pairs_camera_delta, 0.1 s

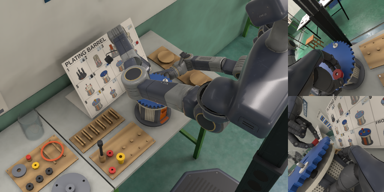R 56 -25 1609, -26 84 -49, -97 -21 14, 86, tips 15 -7 124, 21 94 126, 4 95 126, -12 94 122, -28 91 108. L -23 -56 1511, -2 62 78, -84 -44 33, 22, tips 16 -28 124, 24 -64 125, 6 -66 125, -10 -43 56, -22 -42 51. Base. Camera 1331, 2 -62 -78

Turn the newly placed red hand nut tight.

R: position x=+0 y=+0 z=+0 rotation rx=+0.0 ry=-0.1 rz=-0.3 grip=-15 thumb thumb_x=+1 thumb_y=+29 thumb_z=+2 index index_x=-1 index_y=-19 index_z=+1 middle middle_x=+0 middle_y=-8 middle_z=-1 ring ring_x=+0 ring_y=-4 ring_z=+0 little little_x=+0 little_y=+0 little_z=+1 | L: position x=+1 y=-1 z=+0 rotation rx=-0.1 ry=+1.9 rz=+2.3 grip=+3 thumb thumb_x=+0 thumb_y=+2 thumb_z=+0 index index_x=+0 index_y=-2 index_z=+0 middle middle_x=+0 middle_y=-2 middle_z=+0 ring ring_x=+0 ring_y=+1 ring_z=+0 little little_x=+1 little_y=+1 little_z=+0 | base forward=+0 left=+0 turn_left=+0.0
